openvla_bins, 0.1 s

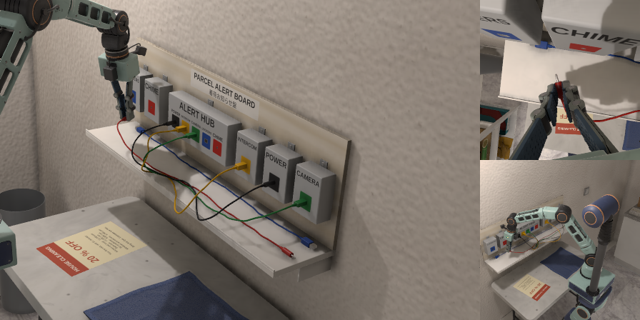R -325 -136 2048, 4 82 57, 88 24 -42, 10. Base. Camera 835, 7 -91 -41

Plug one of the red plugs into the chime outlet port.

129 127 125 127 141 135 0 128 128 128
